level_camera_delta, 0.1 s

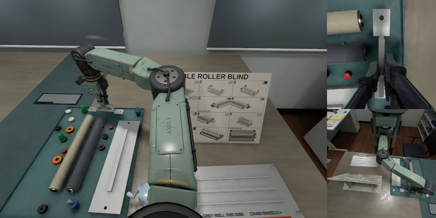R -287 510 549, 0 100 0, 12 0 99, 7. Base. Head 2 45. Camera 1344, 0 70 71, 100 0 0

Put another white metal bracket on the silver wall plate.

R522471481500511500493 B500500500 E501500
